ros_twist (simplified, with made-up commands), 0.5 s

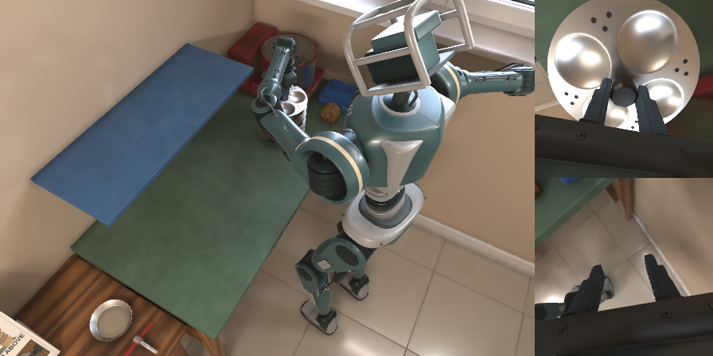R 225 -443 99, 35 -4 -94, -13 -99 -1, 51. L 515 -101 212, 0 0 -100, 96 -29 0, 31. Base. Camera -276 743 1242, 43 -41 -80, -70 -72 0

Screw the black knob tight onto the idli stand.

right_twist: {linear: {x: 0.000, y: 0.000, z: 0.000}, angular: {x: 0.00, y: 0.00, z: 0.00}}
right_gripper: {position: 0.051}
left_twist: {linear: {x: 0.000, y: 0.000, z: 0.000}, angular: {x: 0.00, y: 0.00, z: -0.38}}
left_gripper: {position: 0.026}
cmd_vel: {linear: {x: 0.000, y: 0.000}, angular: {z: 0.000}}
